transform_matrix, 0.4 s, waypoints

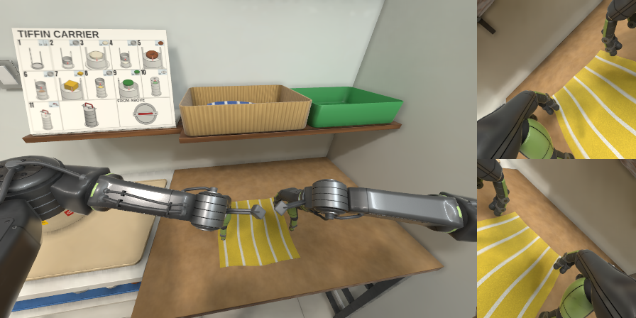R 415 -217 856, 0 0 -100, 99 11 0, 75, tips 15 2 124, 24 92 126, 6 92 125, -10 40 66, -21 39 59. L 418 -17 856, 0 2 -100, -99 17 0, 76, tips 15 -1 124, 24 -92 125, 7 -92 125, -10 -40 66, -22 -39 59. Base. Head -9 34. Camera 109 -15 1314, 81 -12 -57, -15 -99 0
right matrix: -0.113 0.994 -0.003 0.415 0.994 0.113 -0.004 -0.217 -0.003 -0.003 -1.000 0.856; gripper: 0.075; thumb: 0.015 0.002 0.124; index: 0.024 0.092 0.126; middle: 0.006 0.092 0.125; ring: -0.010 0.040 0.066; little: -0.021 0.039 0.059
left matrix: -0.168 -0.986 0.001 0.418 -0.986 0.168 0.016 -0.017 -0.016 0.001 -1.000 0.856; gripper: 0.076; thumb: 0.015 -0.001 0.124; index: 0.024 -0.092 0.125; middle: 0.007 -0.092 0.125; ring: -0.010 -0.040 0.066; little: -0.022 -0.039 0.059
base: 0.000 0.000 0.000
head: -0.150 0.602

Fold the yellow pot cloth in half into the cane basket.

right matrix: -0.113 0.994 -0.002 0.427 0.994 0.113 -0.003 -0.214 -0.003 -0.002 -1.000 0.828; gripper: 0.076
left matrix: -0.207 -0.978 0.004 0.434 -0.978 0.208 0.009 -0.017 -0.010 -0.002 -1.000 0.829; little: -0.021 -0.038 0.059
